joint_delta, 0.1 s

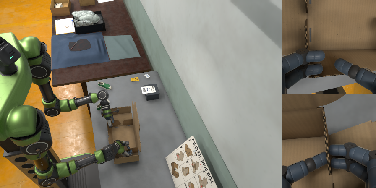R joints -10 -16 103 42 -48 72, 501 -113 48, 64 -5 -76, -9 -100 0, 0, tips 0 -8 129, 12 7 130, -12 8 130. L joints 0 -11 111 55 -94 87, 410 98 93, 15 -25 -96, -13 -96 24, 15, tips 0 17 129, 12 -14 130, -12 -16 130. Torso joints 702. Base. Camera 375 -738 1444, 18 61 -77, 97 -25 3

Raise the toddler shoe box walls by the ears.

R500502496501499500500t500506497i500495499m500495497 L498535454502508493502t500500500i500497502m500500500 B500500500
